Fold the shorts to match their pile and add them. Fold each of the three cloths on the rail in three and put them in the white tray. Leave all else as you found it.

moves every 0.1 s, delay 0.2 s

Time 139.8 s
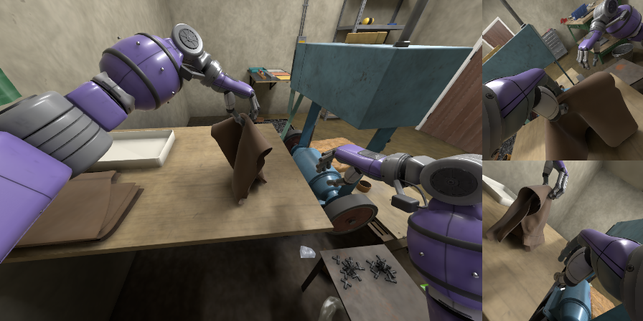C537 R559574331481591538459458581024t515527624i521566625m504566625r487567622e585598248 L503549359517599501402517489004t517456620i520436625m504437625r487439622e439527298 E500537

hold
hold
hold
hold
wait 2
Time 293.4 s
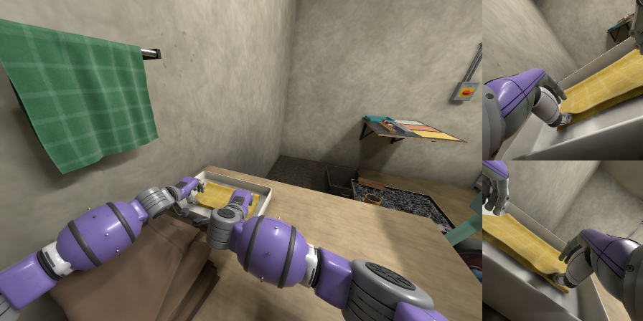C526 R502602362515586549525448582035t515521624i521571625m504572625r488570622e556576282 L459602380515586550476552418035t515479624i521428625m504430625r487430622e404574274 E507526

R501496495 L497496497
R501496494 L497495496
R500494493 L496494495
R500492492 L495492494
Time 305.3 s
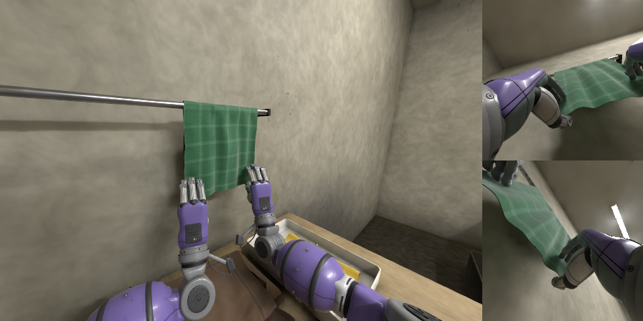C511 R507541383472466590510406467041t515518625i521574625m504574625r488575622e564575290 L471543354472466590490594532041t515481624i521426625m504425625r488425622e419584276 E500512

Rt502521493i500486497m500491498r500495500 Lt502479493i499513497m500510498r500505500
Rt501513496i500490498m500492499r500494500 Lt501487495i499510498m500508499r500506500
Ri500491498m500494499r500494500 Lt501491497i500509498m500507499r500506500
Rt500510496i499489496m500494499r500494500 Lt501489496i500511497m500506499r500506500
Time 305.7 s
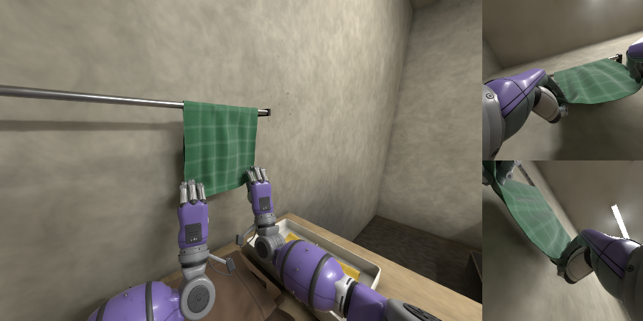C511 R507541383472466590510406467001t517545618i520558622m504564623r488567622e564575290 L471543354472466590490594532002t517455618i521442622m504436623r488433622e419584276 E500512

Rt501511496i499487496m500494500r500494500 Li500513496m500505499r500505500
Rt501512495i499486496m500495500r500495500 Lt501488495i499514496m500504500r500505500
Ri500485495r500496500 Lt502487494i499515495m501504500r500504500
Rt501514493i500484494m500496499r500496500 Lt502486494m501504500r500504500
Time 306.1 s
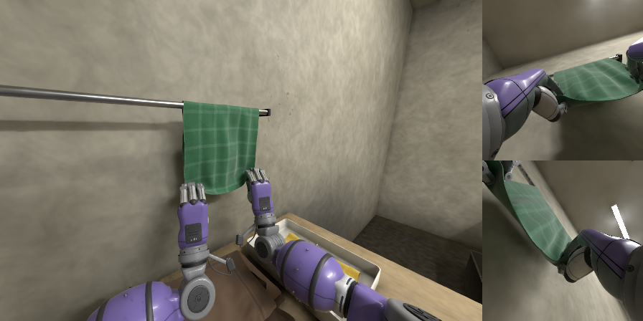C511 R507541383472466590510406467000t517546619i520558623m504556622r488559622e564575290 L471543354472466590490594532000t517454619i521442624m504444622r488441622e419584276 E500512

Rt501515493i500484494m500496499 Lt502485493i499516494m500505499
Rt501516493i499483494r500497500 Lt502484493r500503500
Rm501497499 Lt502483492i499517493m500505498
Rt501517492i499482493m501496499r500498500 Li500517493m501505498r500503500
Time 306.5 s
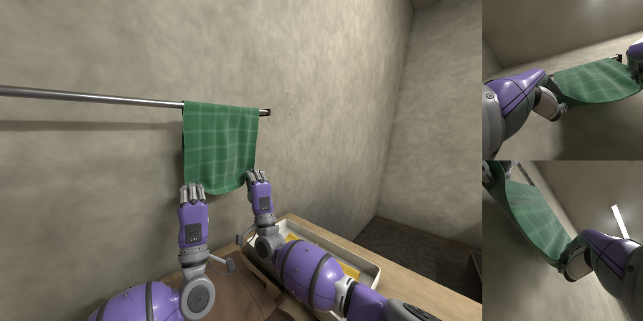C511 R507541383472466590510406467000t517546620i521557624m504553622r488554622e564575290 L471543354472466590490594532000t516454620i520443625m504446623r488446622e419584276 E500512

Rt501518492r500498500 Lt503482492m501506498
Rt501518491i499481492m500495498 Li501518493
Rt501519491r500498499 Lt502482491
Ri500480492 Lt502481490i498519492m500506497r500502499
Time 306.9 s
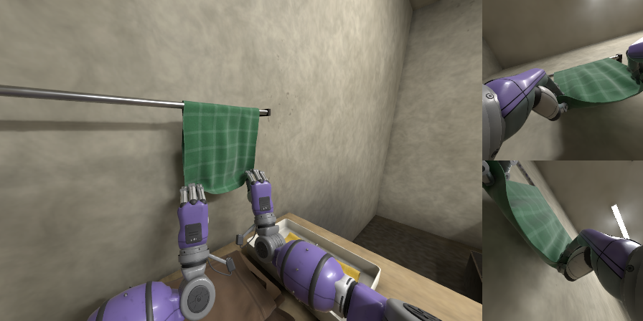C511 R507541383472466590510406467000t517545621i521557625m505552623r488552622e564575290 L471543354472466590490594532000t516454620i521443625m504447624r488449622e419584276 E500512

hold
Rt503519490 Lm500506498
Rt503520490m501495498r500499500 Lt501481491
hold
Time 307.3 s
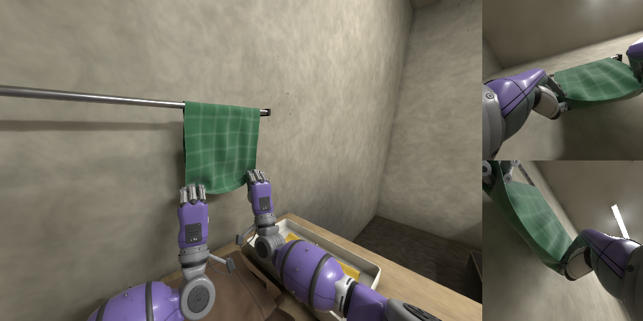C511 R507541383472466590510406467000t516546621i516557625m504551623r488550621e564575290 L471543354472466590490594532000t518453620i524445625m504449623r488450621e419584276 E500512

Ri503480492 Li495519492
Ri503479492 Lt501481490m501505497r500501500
Lm501506497
Lt501480490r500502500
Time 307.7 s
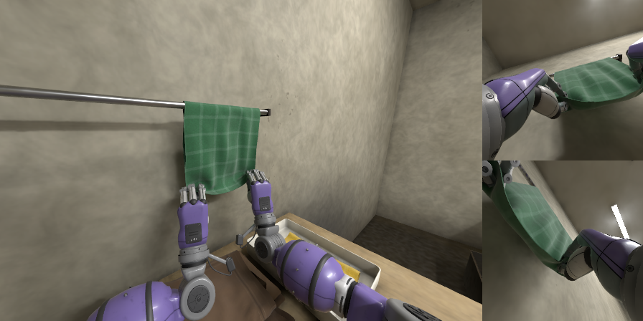C511 R507541383472466590510406467000t516545621i517557626m504551623r488549621e564575290 L471543354472466590490594532000t518452621i525445626m504450624r488451621e419584276 E500512

Rt503522489i503479491r500499500
hold
Rm500495498
Rm500495498
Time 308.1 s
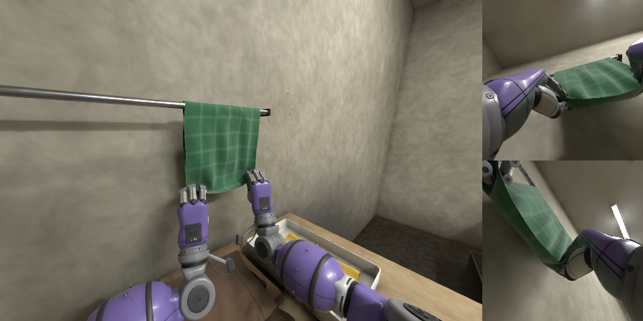C511 R507541383472466590510406467000t517545621i518557626m504550623r488549621e564575290 L471543354472466590490594532000t518452621i527446625m505450624r487453621e419584276 E500512

Li492518492
hold
Lm500507497
Lt501480489
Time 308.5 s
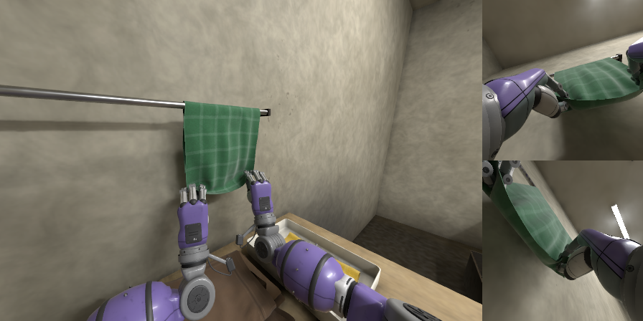C511 R507541383472466590510406467000t519546621i522556626m504548622r488548621e564575290 L471543354472466590490594532000t518452621i527446626m505450624r488453621e419584276 E500512

Li494519492
Lt502479489
Lt503479489i496521491
hold
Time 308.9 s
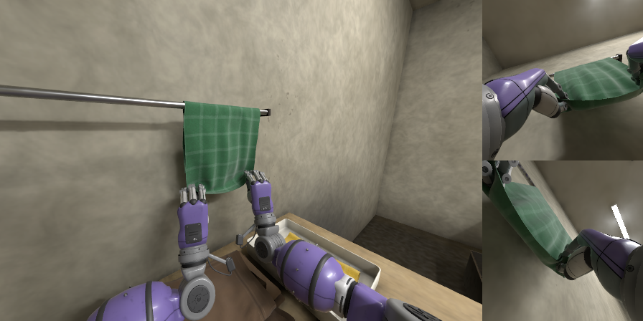C511 R507541383472466590510406467000t519546621i522556626m504548622r488548621e564575290 L471543354472466590490594532000t516452621i523445626m504451624r488453621e419584276 E500512

Li501523490m501507496
hold
hold
hold
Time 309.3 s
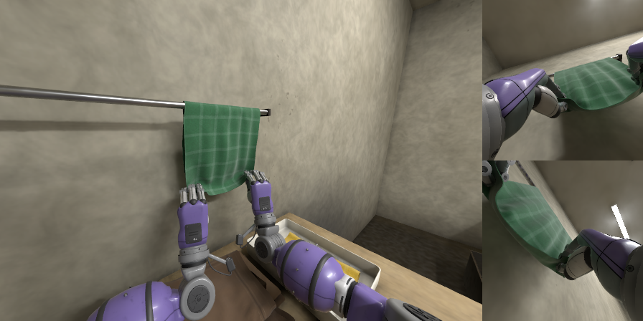C511 R507541383472466590510406467000t519546621i522556626m504548622r488548621e564575290 L471543354472466590490594532000t517453622i521444627m504450625r488453621e419584276 E500512

hold
hold
hold
hold
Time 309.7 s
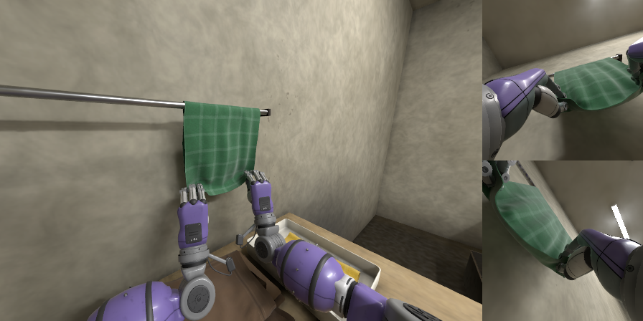C511 R507541383472466590510406467000t519546621i522556626m504548622r488548621e564575290 L471543354472466590490594532000t517453622i522444627m504450625r488453621e419584276 E500512

hold
hold
R502496497499500500500 L502495496
R504491493498500500500 L504490492498500499500
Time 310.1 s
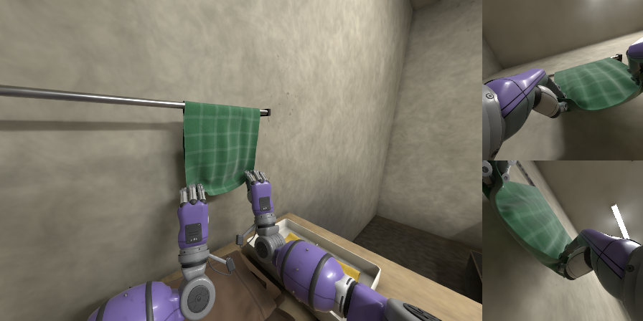C511 R507541383472466590510406467000t519546621i522556626m504548622r488548621e564575290 L471543354472466590490594532000t517453622i522444627m504450625r488453621e419584276 E500512

R507485488496499499500 L506483486496499499500
R508481484495499498500 L507479482495499499500
R508477482495499498500 L507475480495499498500
R507476483495499498500e525495493 L506473481495499498500e501494505
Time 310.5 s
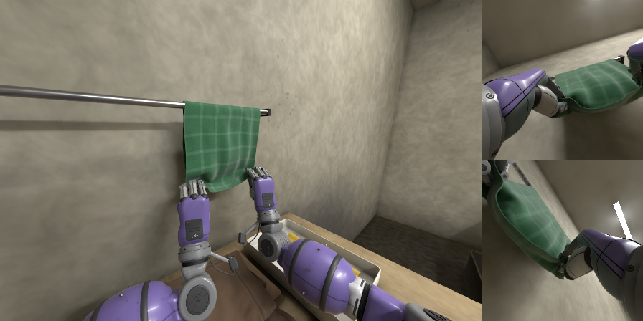C511 R509536379471470591509405472000t519546621i522556626m504548622r488548621e569576289 L473538350471470591491595529000t517452622i522444627m504450625r488453621e419584276 E500512

R506475484495498498500e523493494 L504472483495499498500e501492507
R505474485495498498500e518493495 L502472485495499498500e503492507
R502473487495499498500e513492497 L500472488495499498500e504492508
R501472489495499499500e510490499 L497471491495499498500e504489509
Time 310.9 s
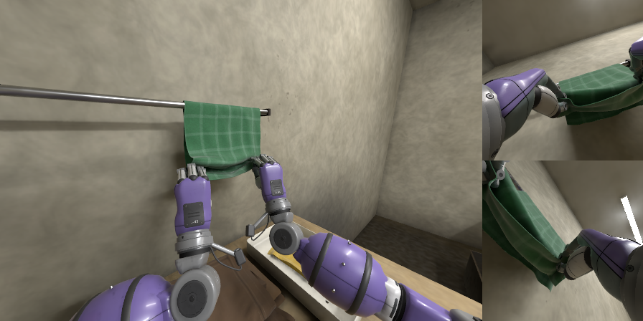C511 R512526372469478592507402479000t519546621i522556626m504548622r488548621e580574285 L475526342469478593493598521000t517452621i522444627m504450625r488453621e419582278 E500512

R500472490495499498500e509487501 L496471493494499498500e504487509
R499472490494499498500e508484502 L495471493494499498500e504486510
R498471490494500498500e507480504 L494471494494499498500e504485510
R497471491494500497500e507475504 L494470494494500498500e506483511
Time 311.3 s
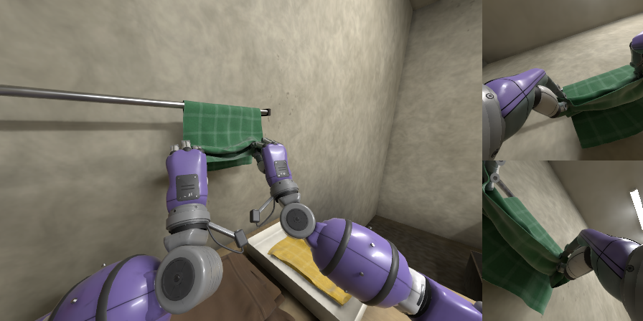C511 R512515368467486593504401487000t519546621i522556626m504548622r488548621e585570285 L474515339467487594496599512000t517452621i522444627m504450625r488453621e420577281 E500512

R496469491494499497500e507471505 L494468494494500498500e507480512
R496469491493499498500e506469504 L494469494494499498500e508478512
R496469492493500498500e504466504 L494469494494499498500e509476512
R495468492494500498500e503465503 L494468494494500497500e509475511
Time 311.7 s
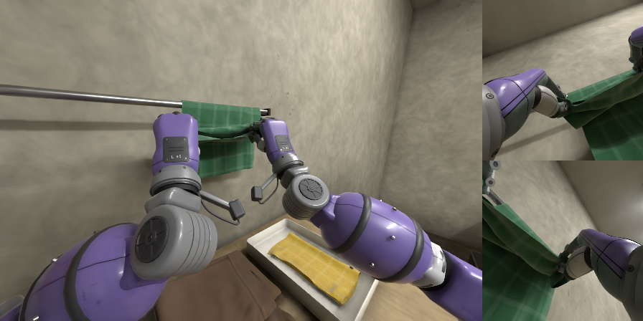C511 R511502364466496594501400496000t519546621i522556626m504548622r488548621e588560286 L471502336466497594499600503000t517452621i522444627m504450625r488453621e423570286 E500512

R495469493494499498500r500499500 L494470495494500497500e509475510
R494470493494499498500 L494471495495499498500
R495477495495500498500 L495477496496499499500
R496482496496500499500 L497483497497500499500
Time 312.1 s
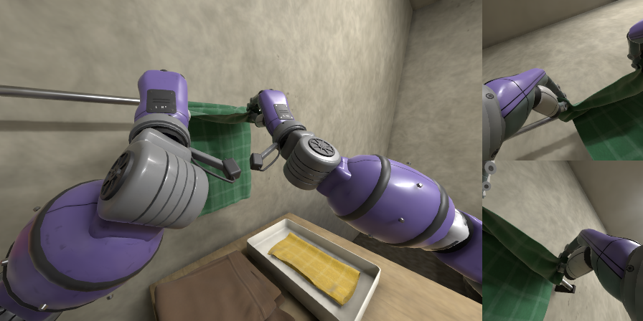C511 R509489361465506594498400505000t519546621i522556626m504548622r488548621e589545288 L469489334466506594502600494000t517452621i522444627m504450625r488453621e427559291 E500512

R498491498 L498491498
hold
L500500500500500500500
hold
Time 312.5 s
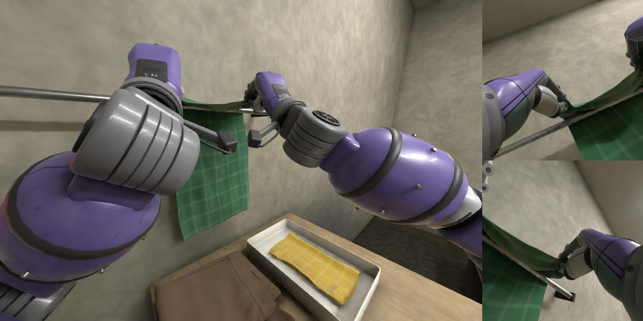C511 R507483359465510593497401510000t519546621i522556626m504548623r488547621e588537288 L467483333465510593503599491000t517452621i522444627m504450625r488453621e429553293 E500512

L500500500
hold
hold
B496501498
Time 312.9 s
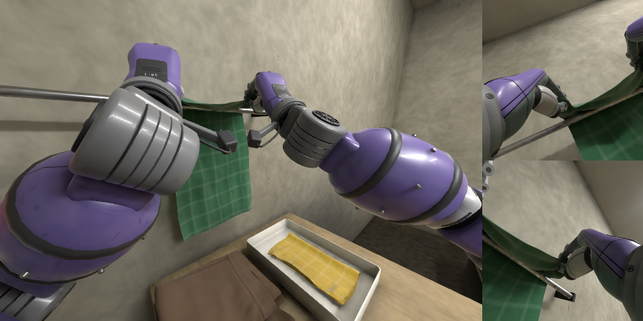C511 R507483359465510593497401510000t519546621i522556626m504548623r488547621e588537288 L467483333465510593503599491000t517452621i522444627m504450625r488453621e429553293 E500512

B487503494
R500499498 B474505488
B462508483
L500498495500500500500 B452510478
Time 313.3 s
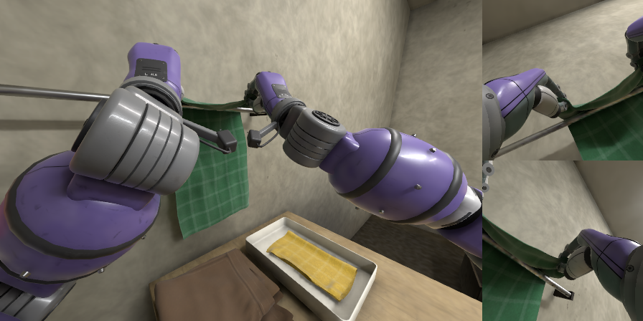C512 R507484359465511593497401510000t519546621i522556626m504548623r488547621e588537289 L467484333465510593503599490000t517452621i522444627m504450625r488453621e429553293 E500512

B444512475
B439514472
B437514471
B436514470
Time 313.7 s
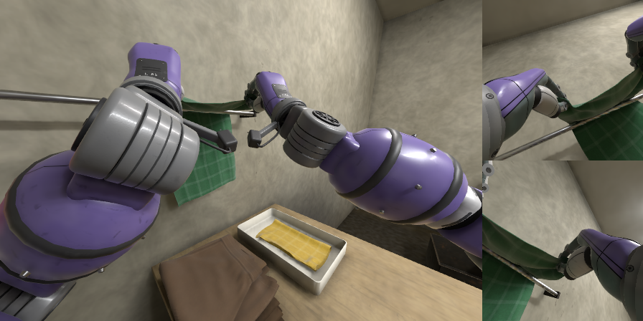C511 R507483359465510593497401510000t519546621i522556626m504548623r488547621e588537292 L467483333465510593503599490000t517452621i522444627m504450625r488453621e429553295 E500512

B437514471
B443513474
B449511477
B458509480
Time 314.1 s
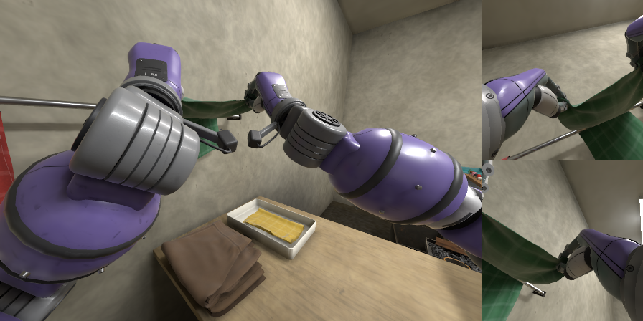C511 R507483359465510593497401509000t519546621i522556626m504548623r488547621e588538293 L467483333465510593503600491000t517452621i522444627m504450625r488453621e429553296 E500511

B469507485
B481504491
hold
hold
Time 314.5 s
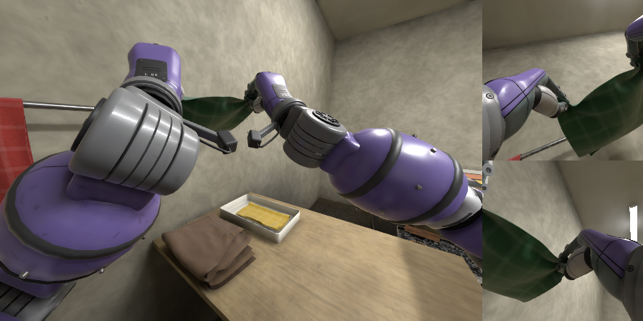C511 R507483359465510593497401509000t519546621i522556626m504548623r488547621e588538290 L467483333465510593503600491000t517452621i522444627m504450625r488453621e429553295 E500511

hold
hold
hold
hold
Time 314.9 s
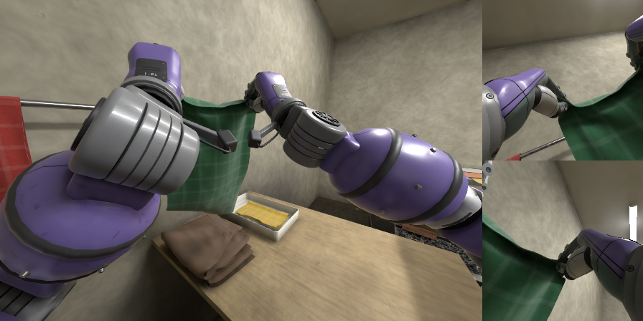C511 R507484359465510593497401510000t519546621i522556626m504548623r488547621e588537288 L467483333465510593503599490000t517452621i522444627m504450625r488453621e429553293 E500512

hold
hold
hold
hold
